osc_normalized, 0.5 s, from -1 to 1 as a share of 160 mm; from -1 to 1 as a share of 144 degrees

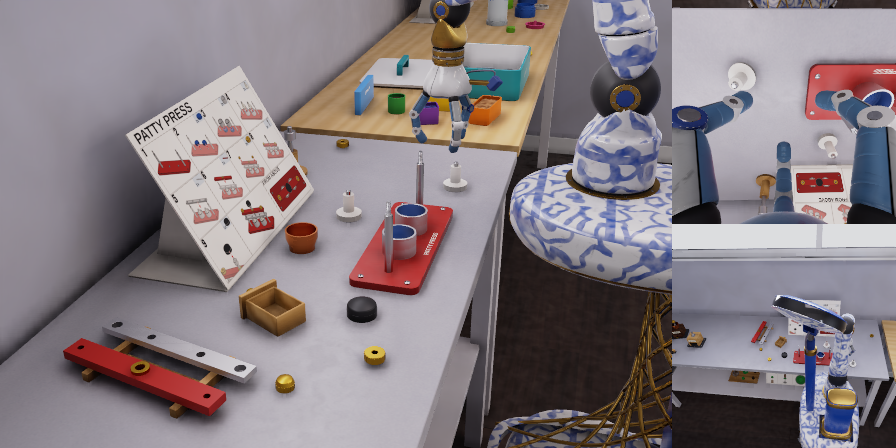R 375 -67 139, -1 2 -100, 50 86 1, 73, tips 0 -44 146, 39 22 146, -39 22 146. Base. Camera 116 1354 669, 29 -85 -45, -95 -31 -3

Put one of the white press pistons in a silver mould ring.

[-0.073, -0.415, -0.277, 0.001, -0.002, -0.003, -0.03, 0.000, 0.000, 0.000, 0.000, 0.000, 0.000, 0.000, 0.000, 0.000, 0.000, 0.000, 0.000]
